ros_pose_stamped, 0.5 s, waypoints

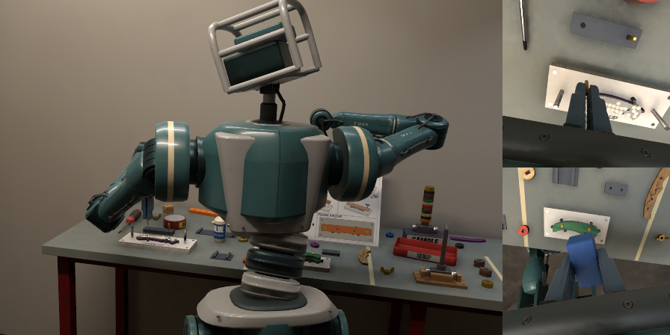R 292 -210 1027, 1 0 -100, 1 -100 0, 30. L 514 273 884, 2 0 -100, -35 -94 -1, 4. Base. Camera -1063 243 1388, 96 -18 -21, -18 -98 5
right_pose: {position: {x: 0.2917, y: -0.2099, z: 1.0268}, orientation: {x: -1.000, y: -0.004, z: -0.006, w: 0.001}}
right_gripper: {position: 0.0296}
left_pose: {position: {x: 0.5140, y: 0.2732, z: 0.8839}, orientation: {x: -0.984, y: 0.176, z: -0.009, w: 0.004}}
left_gripper: {position: 0.0045}
base: {forward: 0.0000, left: 0.0000, turn_left: 0.000}

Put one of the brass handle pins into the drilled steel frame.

right_pose: {position: {x: 0.2918, y: -0.2103, z: 1.0267}, orientation: {x: -1.000, y: -0.004, z: -0.006, w: 0.000}}
right_gripper: {position: 0.0210}
left_pose: {position: {x: 0.4733, y: 0.2741, z: 0.8858}, orientation: {x: -0.984, y: 0.178, z: -0.002, w: -0.001}}
left_gripper: {position: 0.0000}
